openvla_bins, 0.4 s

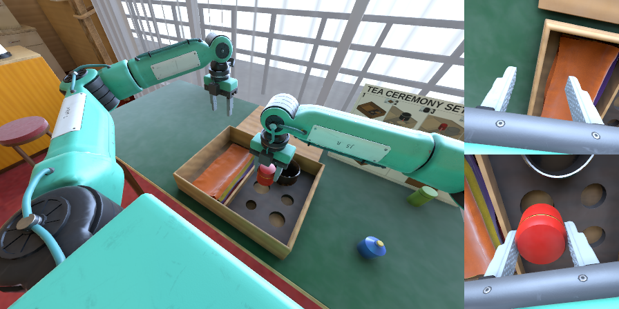R 107 55 523, 1 69 72, 83 40 -39, 55. L -40 -172 644, 0 69 72, 83 40 -39, 60. Base. Camera 533, 0 -69 -72

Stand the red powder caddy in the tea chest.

126 138 144 127 128 128 111 128 128 128 128 128 128 140 128 128 128
